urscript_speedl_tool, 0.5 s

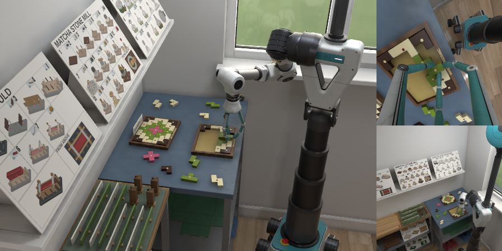R 198 1275 1842, 0 100 -1, 38 -1 -93, 24, tips 0 -19 199, 15 8 200, -16 9 199. Base. Camera 2198, 0 55 83, 100 0 0

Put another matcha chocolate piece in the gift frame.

speedl(in_tool([0.000, 0.001, 0.010, 0.00, 0.00, 0.01]), a=5)
rq_move(242)
set_thumb([0.000, 0.000, 0.000])
set_index([0.000, 0.000, 0.000])
set_middle([0.000, 0.000, 0.000])
set_base([0.000, 0.000, 0.000])
